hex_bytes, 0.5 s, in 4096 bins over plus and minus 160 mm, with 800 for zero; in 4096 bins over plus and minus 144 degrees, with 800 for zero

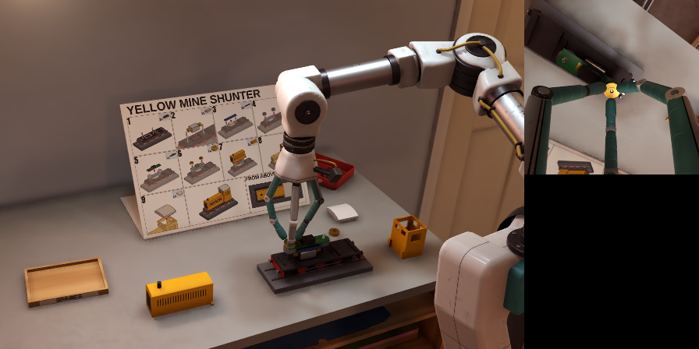R 100 778 1154, 0 100 0, -88 0 -47, 17, tips 0 -15 199, 12 7 199, -14 7 199. Camera 878, 3 48 88, 100 -5 0

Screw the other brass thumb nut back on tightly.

6D45AD7877FE8005B7CE48007A580B8578348077B183B80C
